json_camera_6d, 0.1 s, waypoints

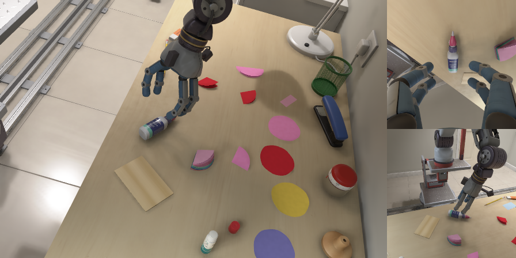R -68 -65 814, -41 75 53, 68 63 -37, 66, tips 18 -41 147, 18 41 147, -18 41 147, -18 -41 147. Camera 678, 18 -63 -76
{"arm": {"position": [-0.068, -0.065, 0.814], "rotation": [0.606, -0.210, 0.767, 0.682, 0.633, -0.366], "gripper": 0.066, "thumb": [0.018, -0.041, 0.147], "index": [0.018, 0.041, 0.147], "middle": [-0.018, 0.041, 0.147], "ring": [-0.018, -0.041, 0.147]}}

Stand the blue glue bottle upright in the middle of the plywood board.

{"arm": {"position": [-0.068, -0.063, 0.816], "rotation": [0.599, -0.213, 0.772, 0.690, 0.626, -0.362], "gripper": 0.065, "thumb": [0.018, -0.039, 0.147], "index": [0.018, 0.039, 0.147], "middle": [-0.018, 0.039, 0.147], "ring": [-0.018, -0.039, 0.147]}}
